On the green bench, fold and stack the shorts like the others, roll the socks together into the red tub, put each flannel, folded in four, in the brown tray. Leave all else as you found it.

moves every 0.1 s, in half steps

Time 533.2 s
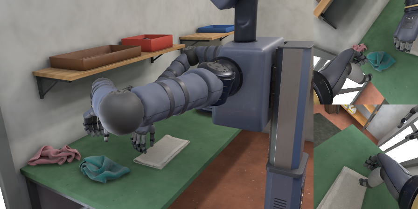C519 R484644528503600504448505415043t515518625i521576625m504576626r487576622l473578609e538566606 L448611492500600500552500415041t515481624i521425625m504425625r487425622l472422609e482556394

R502544490505500497500t500506499i500497499m500498499
R499544494504500499500t500501500i500499500m500499500e485510482
R498540498i500499500m500499500
R500538500
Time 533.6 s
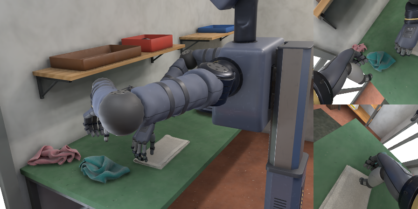C519 R484653526504600507449509415039t515520625i521574625m504574625r487575622l473577609e535570603 L448611492500600500552500415041t515481624i521425625m504425625r487425622l472422609e482557394

R502534500500500500500
R502530500
R500520500
R500508500
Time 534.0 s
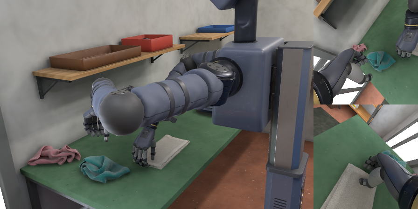C519 R485659526504600507449509415040t515519625i521574625m504574625r487575622l473577609e535574601 L448611492500600500552500415041t515481624i521425625m504425625r487425622l472422609e482557394

hold
hold
hold
R500506500
R500510500
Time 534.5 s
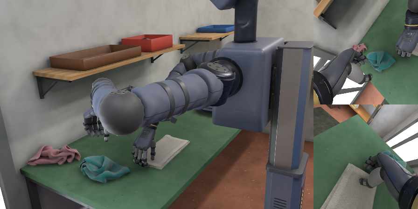C519 R485659526504600508449509415040t515519625i521574625m504574625r487575622l473577609e535574602 L448611492500600500552500415041t515481624i521425625m504425625r487425622l472422609e482557394

R500512500
R500512500
R500512500
hold
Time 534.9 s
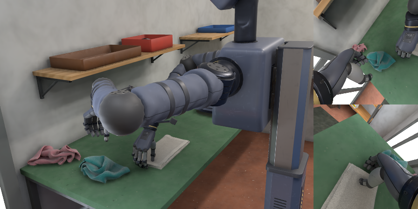C519 R484660526504600507449508415040t515519625i521574625m504574625r487575622l473577609e535575601 L448611492500600500552500415041t515481624i521425625m504425625r487425622l472422609e482557394

Rt500501499
R502508502t500503499i500498500m500498500r500497500l500497500
Rt501508499r500493500l500494500
R503506505t501517497i500493499m500496499l500494500
